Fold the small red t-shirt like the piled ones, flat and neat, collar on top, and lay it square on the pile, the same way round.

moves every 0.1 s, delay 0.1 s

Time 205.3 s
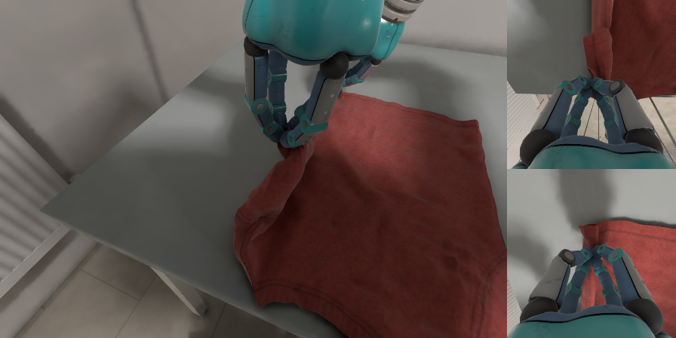C549 R539551351481593532531537413000t500494624i509500624m500504622r495500624e598467293 L506534292492600504593506536001t500508624i508500625m500494625r491500624e445451297 E500548

R488498503500498500500 L494499500500497500500 B500498481
R486498504501497500500 L493499500500497500500 B500497480
R483498503501496500500 L491499499500497500500 B500496479
R483498503500496500500 L490498499500496500500 B500495478
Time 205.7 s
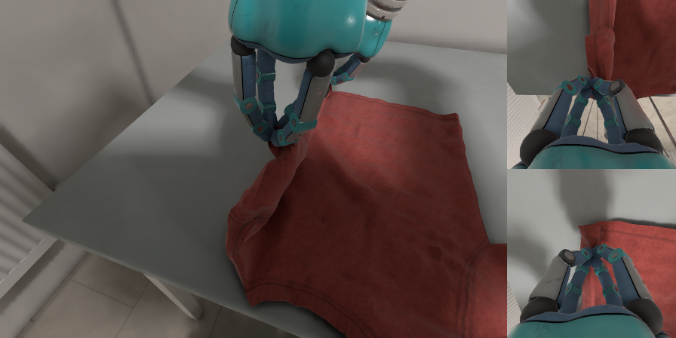C549 R534551352480593532535537414000t500494624i509500624m500504622r495500624e594468295 L504534292492600503592506539001t500508624i508500625m500494625r491500624e443451297 E500548

R482498503500496500500 L490498499500496500500 B500494478
R481499504500496500500 L490499499500496500500 B500493477
R480499503500496500500 L490499499500495500500 B500492477
R479498503501495500500 L490499499500495500500 B499491478
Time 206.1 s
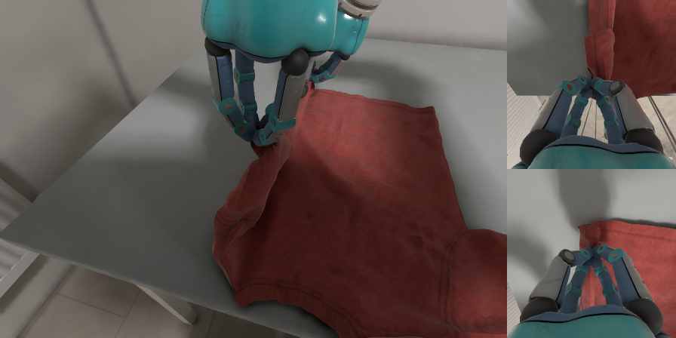C549 R526551354478593530540537416000t500494624i509500624m500504622r495500624e588470297 L499533292492600503589506545001t500508624i508500625m500494625r491500624e439450298 E500548

R478498503501495501500 L489499499500495500500 B499490479
R479498502500495501500 L488498498500495500500 B498489477
R481499501500496500500 L490499498500496500500 B498488479
R480498500500496500500 L490499497500496500500 B498487479
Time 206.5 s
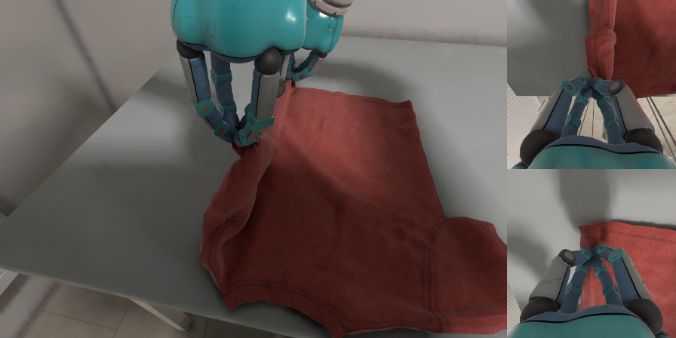C549 R518551356476592529545538419000t500494624i509500624m500504622r495500624e581473298 L495533292492600502586506551001t500508624i508500625m500494625r491500624e435449299 E500548

R482498501501496500500 L491498497500496500500 B498486481
R482498501501496500500 L491498498500496500500 B497485483
R483498500500496500500 L492499498500497500500 B497485484
R485498499500497500500 L493499497500497500500 B498484485
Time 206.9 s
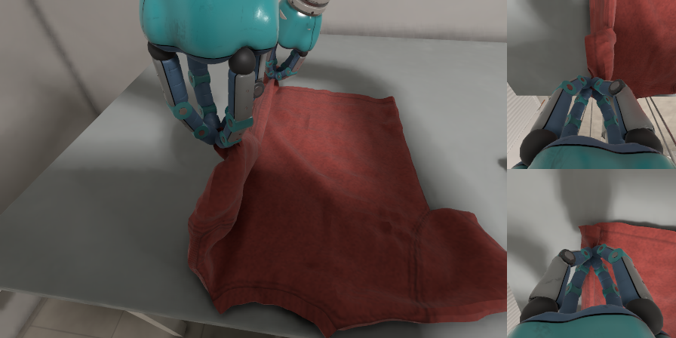C549 R509551356474592528551538423000t500494624i509500624m500504622r495500624e574474298 L491533291491600501582506557001t500508624i508500625m500494625r491500624e431448298 E500548

R489499499500498500500 L495499498500497500500 B498483488
R489498500500497500500 L495499499500497500500 B498482493
R488498499 L494498497500498500500 B497482494
R492498498500498500500 L496498497 B498482496
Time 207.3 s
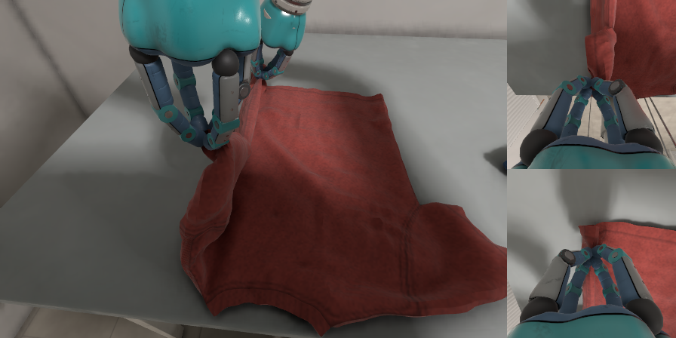C549 R504551356473593526554537424000t500494624i509500624m500504622r495500624e569476298 L488534291491600501580506560001t500508624i508500625m500494625r491500624e428448298 E500548

R495498498 L498498498501499500500
R497499500 L499499500
R495499500501499500500 L497499499500498500500
R496498499
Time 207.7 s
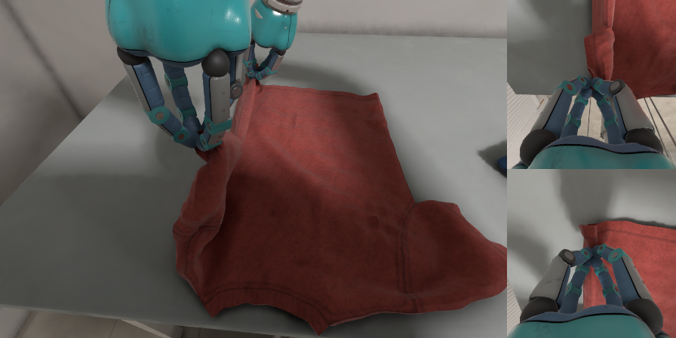C549 R500551356472593525556537426000t500494624i509500624m500504622r495500624e566476298 L487533291491600501579506561001t500508624i508500625m500494625r491500624e427448298 E500548

R498498499 L499499499
hold
R499499499
hold
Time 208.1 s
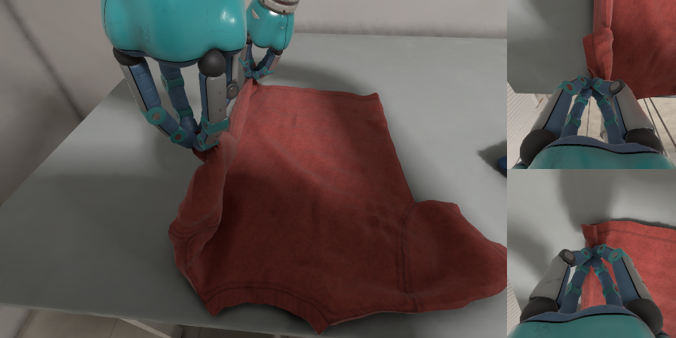C549 R499551357472593526557537427000t500494624i509500624m500504622r495500624e565477298 L486534290491600501578506563001t500508624i508500625m500494625r491500624e426448298 E500548

R500498499
R501498499
R500499499 B500500500
hold
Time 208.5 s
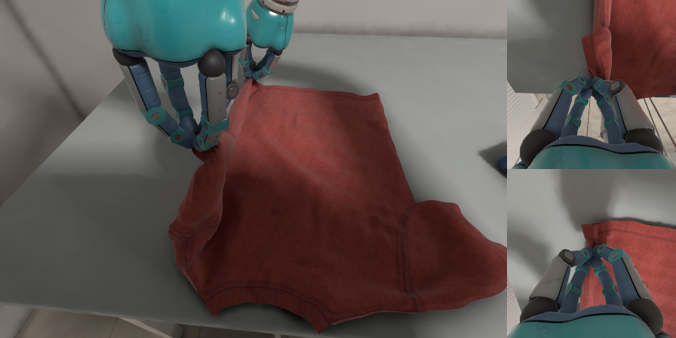C549 R499551357472593526557538427000t500494624i509500624m500504622r495500624e565477298 L486534290491600501578506563001t500508624i508500625m500494625r491500624e427448298 E500548

R500499500
R501498499
hold
hold
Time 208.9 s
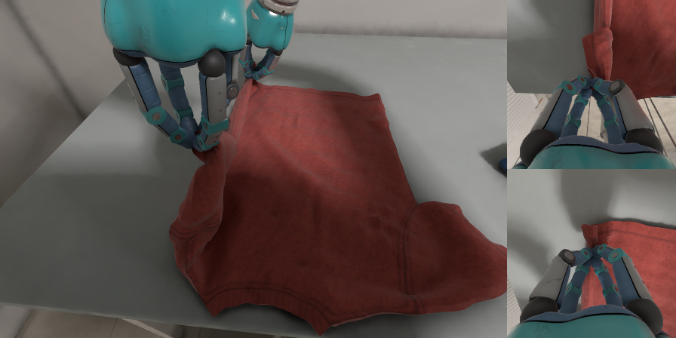C549 R499551357472592526557538427000t500494624i509500624m500504622r495500624e565477299 L486533290491600501578506563001t500508624i508500625m500494625r491500624e427448298 E500548

L501499500
hold
R501498498
hold
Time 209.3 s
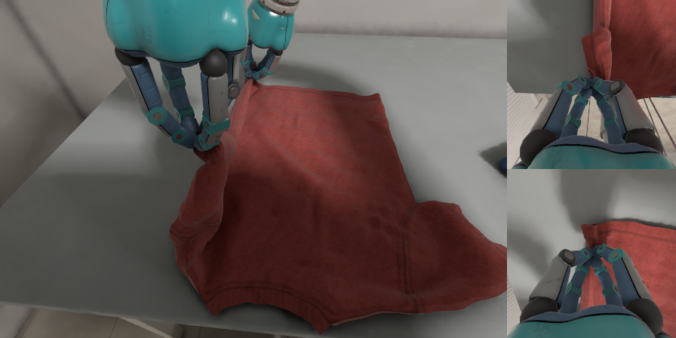C549 R499551357472592526557538427000t500494624i509500624m500504622r495500624e565477298 L486534291491600501578506563001t500508624i508500625m500494625r491500624e427448298 E500548

R500498499
hold
R499498499 L499499499
hold
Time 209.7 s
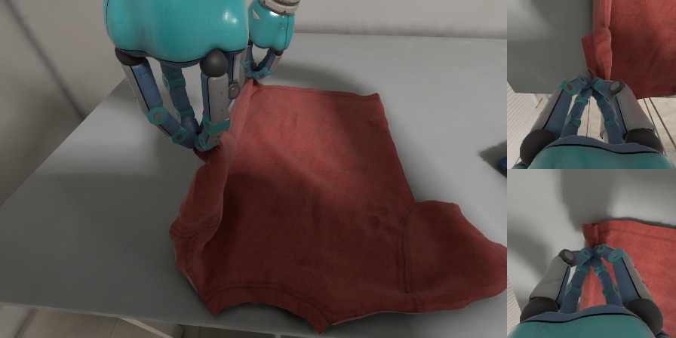C549 R500551356472592526557538427000t500494624i509500624m500504622r495500624e565477298 L486534291491600501578506563001t500508624i508500625m500494625r491500624e427448298 E500548

R499498500
Le497507501
Le491519503
Le490526503
